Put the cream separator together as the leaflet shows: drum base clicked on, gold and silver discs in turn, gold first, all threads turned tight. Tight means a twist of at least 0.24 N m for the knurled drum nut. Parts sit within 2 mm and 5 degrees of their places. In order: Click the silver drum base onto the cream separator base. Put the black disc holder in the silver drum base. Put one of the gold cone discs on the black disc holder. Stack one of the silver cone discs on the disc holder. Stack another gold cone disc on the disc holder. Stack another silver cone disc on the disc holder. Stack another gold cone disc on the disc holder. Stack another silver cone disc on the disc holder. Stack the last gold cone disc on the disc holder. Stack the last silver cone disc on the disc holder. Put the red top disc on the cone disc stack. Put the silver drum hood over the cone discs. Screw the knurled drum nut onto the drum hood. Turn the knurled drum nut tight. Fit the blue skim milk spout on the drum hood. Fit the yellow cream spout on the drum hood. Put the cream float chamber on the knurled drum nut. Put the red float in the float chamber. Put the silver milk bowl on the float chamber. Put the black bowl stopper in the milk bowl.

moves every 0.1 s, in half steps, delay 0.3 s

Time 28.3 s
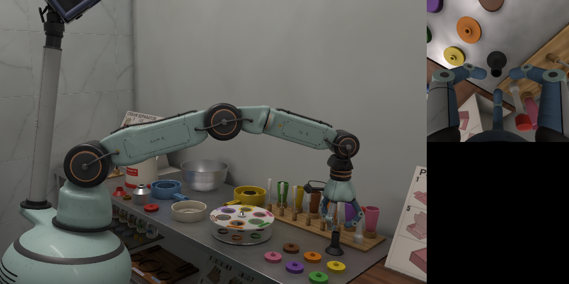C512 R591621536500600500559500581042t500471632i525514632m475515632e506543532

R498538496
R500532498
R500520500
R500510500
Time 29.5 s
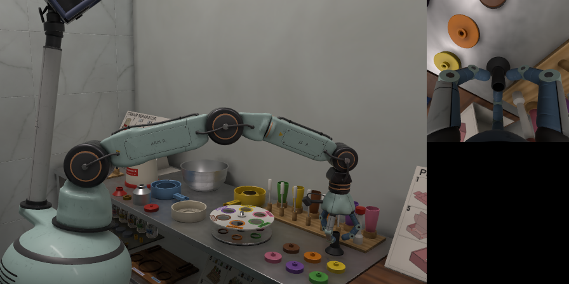C512 R591631535500600500559500581023t500482632i518510633m483510633e507546532

Rt500499497i494497495m506497495
Rt500502495i490495492m510495492
Rt500505496m510495493
Ri491496495
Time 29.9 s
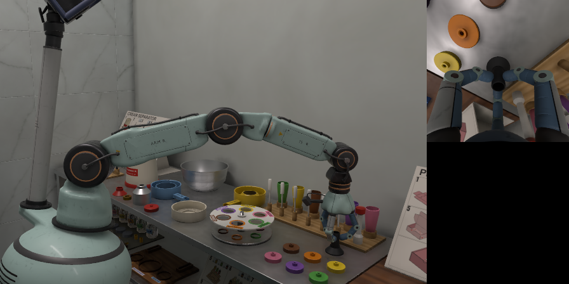C512 R591631535500600500559500581020t500481632i515508632m485508632e507546532

Rt500504498m508496495
hold
hold
R500488500i492496495
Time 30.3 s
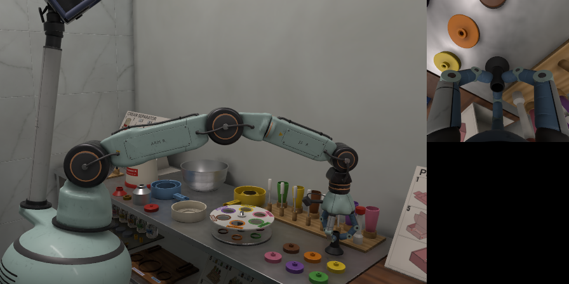C512 R591631535500600500559500581018t500482630i515507631m486508631e507546532

R498472502
R490456508
R480446520500498500500
R462446538500494500500
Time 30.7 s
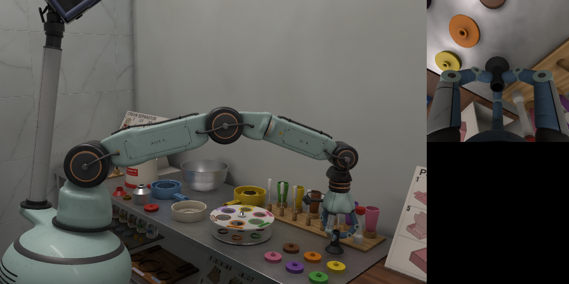C512 R591629535500600500559500581018t500482630i515507631m486507631e506546532

R444454554
R434460562500496502500
R434464564500494502500
R444468556i492496495m508495495
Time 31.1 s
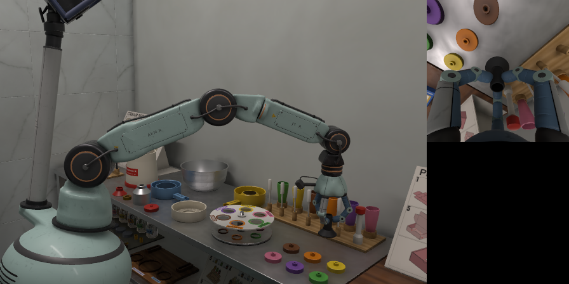C512 R582617543501600500557499582018t500482630i515507631m486507631e499529536

R454474544500496502500
R468482530
R482490518
R492496508
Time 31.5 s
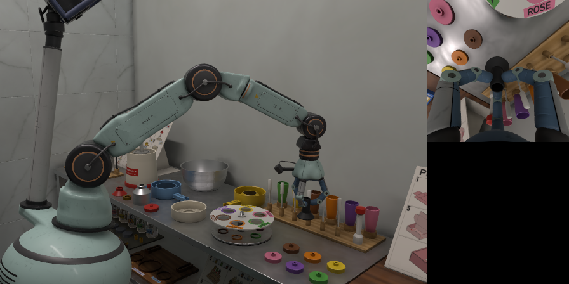C512 R571610555501600500555500584018t500482630i515507631m486507631e491518541

R498498502
hold
hold
B500501500
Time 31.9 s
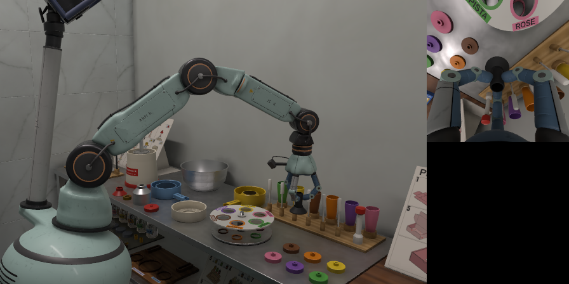C512 R567608558500600500554500584018t500482630i515507631m486507631e488514543

B500503500
B500506500
B499509500
Rt500504498i492495495m507494495 B499513500
B499516500
B499519500
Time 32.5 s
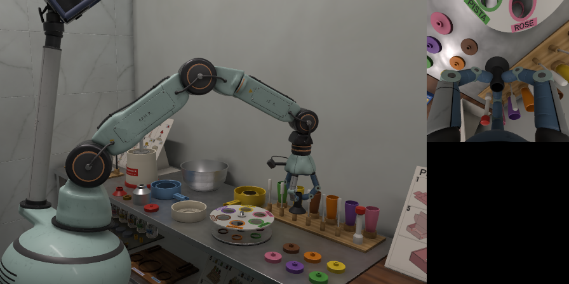C512 R566608559500600500554500584018t500482630i515507631m486507631e486514545

B498521500
B498523500
B498526500
B498528500
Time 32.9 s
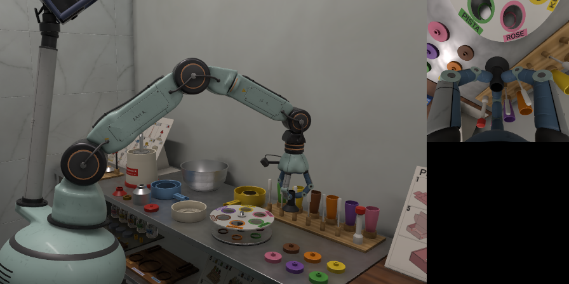C512 R560608564500600500554500584018t500481631i515506631m485506631e480514550

B498530500
B497532500
B497534500
B497535500
